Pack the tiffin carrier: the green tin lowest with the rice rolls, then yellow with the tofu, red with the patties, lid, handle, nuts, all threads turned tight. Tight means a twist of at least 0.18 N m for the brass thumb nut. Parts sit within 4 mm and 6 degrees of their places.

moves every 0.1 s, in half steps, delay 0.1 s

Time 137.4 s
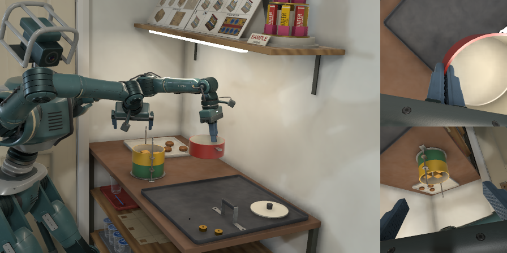C514 R456604658494569572400500491110e403556570 L529621698518598491454501411002e459581747

L426458560500510502500
L416476566500510502500e457490607
L414492567498510501500
L413498569500510502500
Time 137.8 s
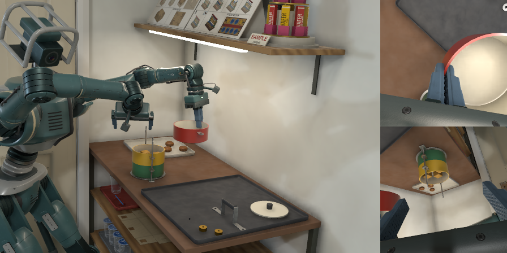C514 R456604659494569572400500491110e403556570 L512615712518598490447501415002e451579769

L413498571500510502500
L413498569500510502500
L411498569500512502500
L414500567500512502500
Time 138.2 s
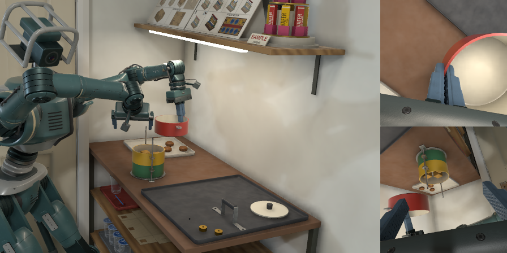C514 R456604659494569572400500491110e403556570 L494614727517598489441501420002e437582788

L418510565500510502500
L426524560500508502500
L444540544500506502500
L465552526500504502500
